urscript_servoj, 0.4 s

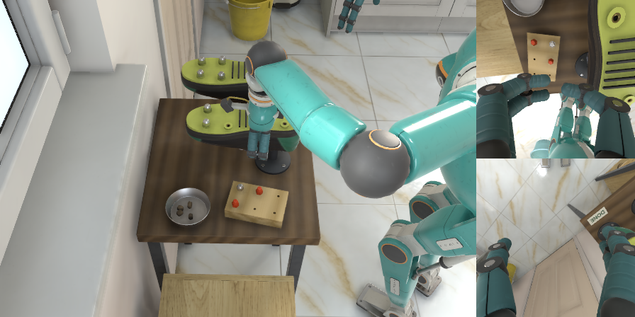R joints 115 44 -64 104 103 -100 -2, 420 -16 260, 0 0 -100, 0 100 0, 126, tips 0 -75 146, 12 74 147, -12 74 147. L joints -33 106 52 113 -77 82 -32, 371 439 176, 0 0 -100, 51 -86 0, 14, tips 0 16 130, 12 -15 131, -12 -15 131. Torso joints 424. Base. Camera -38 994 971, 41 -48 -77, -76 -65 1
servoj([2.0144, 0.7633, -1.1234, 1.8158, 1.8034, -1.7377, -0.0383]) # right
rq_move(0) # right
set_thumb([0.000, -0.075, 0.146]) # right
set_index([0.012, 0.074, 0.147]) # right
set_middle([-0.012, 0.074, 0.147]) # right
servoj([-0.5751, 1.8547, 0.9085, 1.9729, -1.3403, 1.4231, -0.5652]) # left
rq_move(227) # left
set_thumb([0.000, 0.016, 0.130]) # left
set_index([0.012, -0.015, 0.131]) # left
set_middle([-0.012, -0.015, 0.131]) # left
set_torso([0.424])
set_base([0.000, 0.000, 0.0000])

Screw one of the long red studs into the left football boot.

servoj([2.0126, 0.7622, -1.1250, 1.8159, 1.8020, -1.7367, -0.0382]) # right
servoj([-0.8004, 1.9052, 0.8424, 1.9964, -1.4270, 1.1408, 0.0191]) # left
rq_move(226) # left
set_thumb([0.000, 0.017, 0.130]) # left
set_index([0.012, -0.015, 0.130]) # left
set_base([0.000, 0.000, 0.0001])
